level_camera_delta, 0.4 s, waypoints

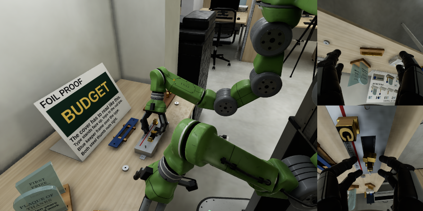R -32 602 654, -13 86 -48, 92 -7 -38, 47, tips 18 -35 146, 18 28 147, -18 26 146, -18 -27 147. L -51 492 263, -47 88 -1, 1 0 -100, 126, tips 18 74 147, 18 -74 147, -18 -74 147, -18 74 147. Base. Camera 1478, -1 57 82, 100 1 0

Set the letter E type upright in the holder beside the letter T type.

R500494500499500500502t500497501i500499500m500501500r500499500 L500500500m500500500r500500500 B500500500
